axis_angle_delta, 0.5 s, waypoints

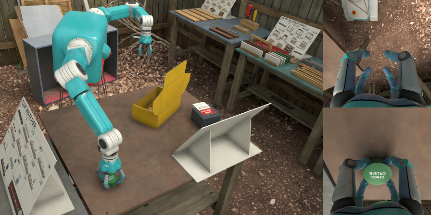R 222 -770 776, 1 0 -100, 97 -25 0, 48, tips 0 -30 123, 31 0 123, 0 32 123, -31 0 123. L 373 219 912, 0 -1 -100, -71 70 -1, 47, tips 0 30 124, 30 0 123, 0 -30 123, -31 0 123. Base. Camera 286 -1617 1706, 11 83 -55, 99 -7 9

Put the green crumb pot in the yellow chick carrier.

right position: 1.0 1.8 4.0; rotation: -0.01 0.02 1.00 2.5; gripper: 3.3; thumb: 0.0 1.2 -0.4; index: -1.7 0.0 -0.5; middle: 0.0 -1.7 -0.6; ring: 1.7 0.0 -0.6
left gripper: 4.7; index: 0.0 0.0 0.0; middle: 0.0 -0.1 0.0; ring: 0.0 0.0 0.0
base: 0.0 0.0 0.0
